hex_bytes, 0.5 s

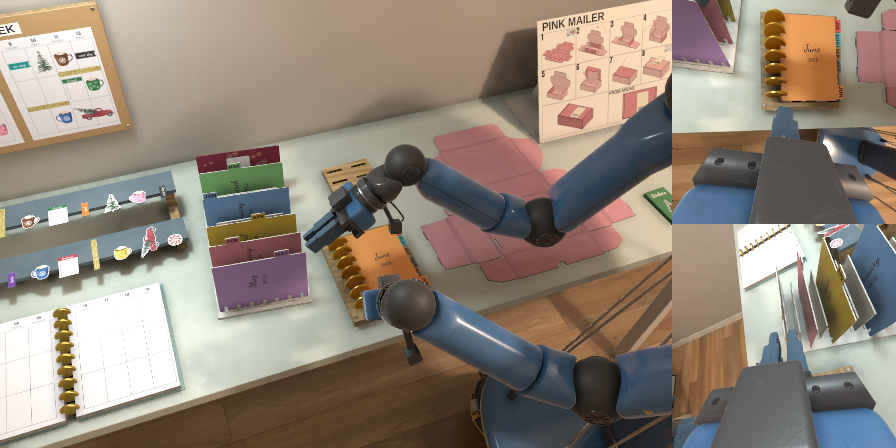R -14 889 705, -73 61 -31, -23 21 95, 13. L 112 929 600, -9 82 56, 99 0 17, 0. Base. Camera 1035, 2 77 64, 100 -3 0

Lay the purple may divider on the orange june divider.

7F67FF9C8800800800DD1800800800800800800FF9800800800
